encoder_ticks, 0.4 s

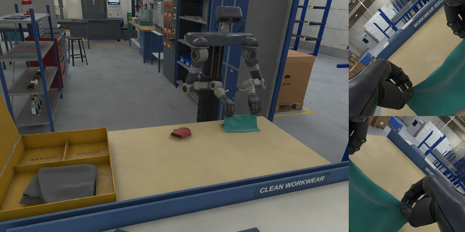R joints -22 -14 0 119 -13 -51 13, 427 -93 101, 31 3 -95, 93 20 31, 2, tips 16 42 122, 21 59 125, 4 59 124, -13 55 122, -28 57 109. L joints 87 27 -129 119 -17 -58 45, 425 86 100, 31 -4 -95, -93 19 -31, 0, tips 17 -45 122, 20 -61 125, 4 -58 124, -12 -55 122, -28 -58 109. Torso joints 631. Base. Camera 1850 -949 809, -87 28 -41, 29 96 4
1793,1890,2050,3404,1903,1462,2196,2,16,42,122,21,59,125,4,59,124,-13,55,122,-28,57,109,3034,2354,580,3400,1859,1384,2562,0,17,-45,122,20,-61,125,4,-58,124,-12,-55,122,-28,-58,109,631,0,0,2048

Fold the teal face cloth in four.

1787,1863,2033,3462,1875,1441,2213,0,16,51,118,21,51,122,4,57,123,-13,56,122,-28,57,109,3008,2393,561,3457,1828,1337,2613,0,17,-52,119,21,-53,123,4,-56,123,-12,-55,122,-28,-58,109,630,0,0,2048
